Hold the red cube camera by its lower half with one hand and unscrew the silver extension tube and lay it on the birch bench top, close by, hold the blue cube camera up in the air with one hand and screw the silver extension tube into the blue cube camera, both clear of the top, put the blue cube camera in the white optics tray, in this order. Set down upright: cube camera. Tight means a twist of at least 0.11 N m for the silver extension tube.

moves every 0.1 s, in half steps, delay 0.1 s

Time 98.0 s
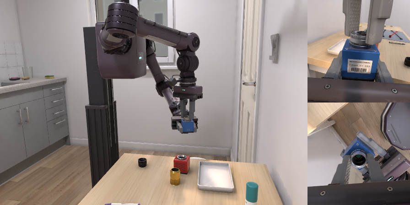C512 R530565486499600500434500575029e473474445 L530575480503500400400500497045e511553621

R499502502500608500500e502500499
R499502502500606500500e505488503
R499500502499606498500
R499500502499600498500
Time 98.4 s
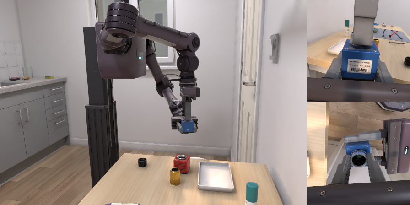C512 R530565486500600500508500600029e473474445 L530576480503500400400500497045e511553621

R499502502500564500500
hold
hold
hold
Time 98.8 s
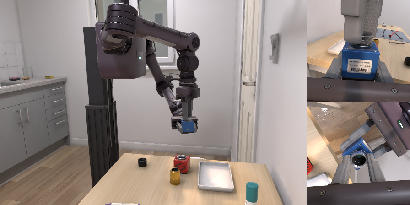C512 R530565486500600500553500585029e473475445 L530575480503500400400500497045e511553621

R499502502500500500510
R499502502500500500509
hold
R499500502
R499498502500476500500e505492503
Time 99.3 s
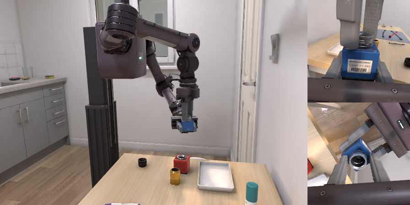C512 R530566486499600500553500585038e473475445 L530575479503499400400500497045e511553621

R499498502500434500500
R499498502499404498500
R499496502499394498500e503492503
R499496502500392500500
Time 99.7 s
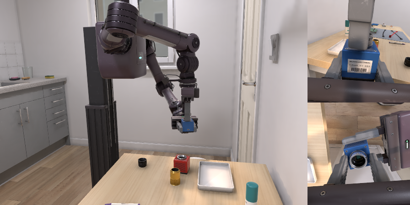C512 R530566486500600500503500600038e473474445 L530575479503500400400500497045e511553621

R499498502500392500500
R499498502498394501500e507490504 L499498502
R497498503498394501500
R499498502500392500500
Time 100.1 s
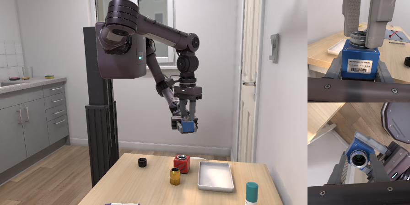C512 R530565486500600499429500570038e474472446 L530575479503500400400500497045e511553621

R499498502500394500500e503490503
R498498501500394500500
R497498503500392500500
R497498503500392500500e505490505
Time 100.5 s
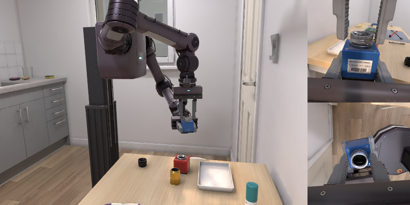C512 R530565486500600500400500497038e474470446 L530575479503500400400500497045e511553621

R499498502500394500500
R499498502500394500500
R499498502500394500500
R499498502500392500500e505488505
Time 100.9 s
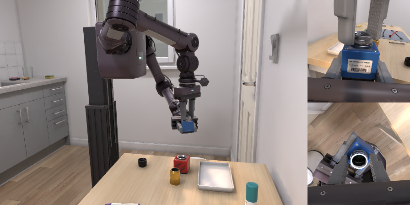C512 R530565486500600500434500425038e474469447 L530575480503500400400500497045e511553621

R499498502500392500500
R499496502500394500500
R499498502500394500500
R499498502500394500500e502504499
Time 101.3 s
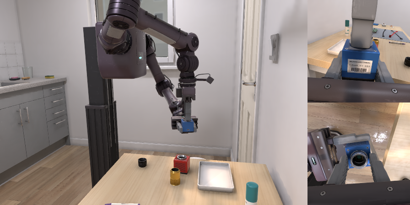C512 R530565486500600500509500400038e475467447 L530575479503500400400500497045e511553621

R499498502500394500500
R499498502500392500500
R499498502500392500500
R499498502500394500500e502504499
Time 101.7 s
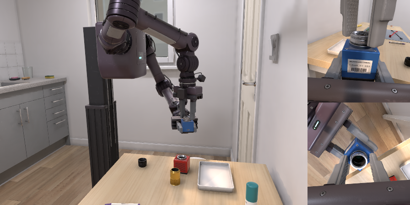C512 R530565486500600500579500438038e475467447 L530575479503500400400500497045e511553621

R497498503500394500500
R497498503500394500462
R499498502500392500500
R499498502500416500500
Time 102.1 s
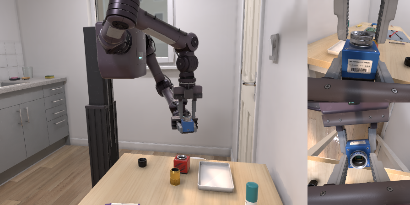C512 R529565486500600500599500514038e474467447 L530575479503500400400500497045e511553621

R498498501500460500500
hold
hold
hold
hold
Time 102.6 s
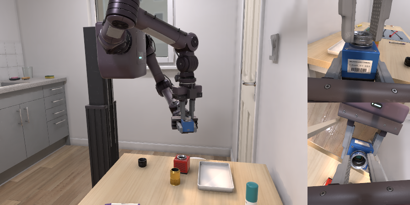C512 R529565486500600500591500541029e474467447 L530575479503500400400500497045e511553621

hold
R501498502498546501500e507498502
R501498502498590501500
R499498502500606500500
R499498502499608498500e499508498
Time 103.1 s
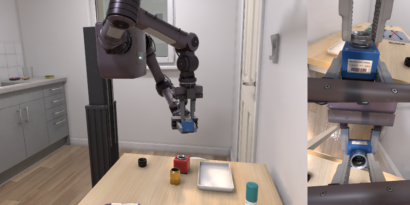C512 R530565486499600500600501509029e475467447 L530575479503500400400499497045e511553621

R499498502498606499500
R499498502500606500500
R499500502500608500500e502508499
R499498502499606498500
